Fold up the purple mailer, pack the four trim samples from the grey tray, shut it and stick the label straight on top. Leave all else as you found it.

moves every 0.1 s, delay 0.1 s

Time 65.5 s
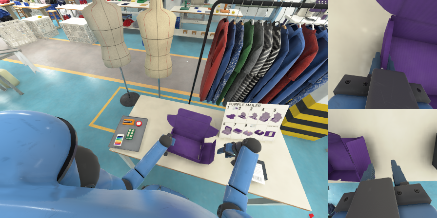C551 R593698315480597515591524466046e563655240 L511718351518586547593500464013e452657261

hold
hold
L498520503
L498521503
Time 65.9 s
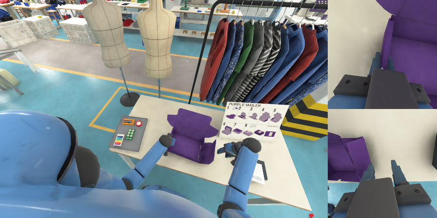C551 R593698315480597515591524466046e563655240 L511718351518586547593500464013e452657261

L498522503
L498523503
hold
hold
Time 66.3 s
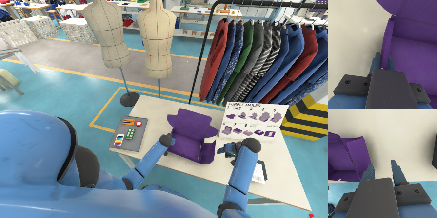C551 R593698315480597515591524466046e563655241 L511718351518586547593500464014e452657262

hold
hold
hold
hold
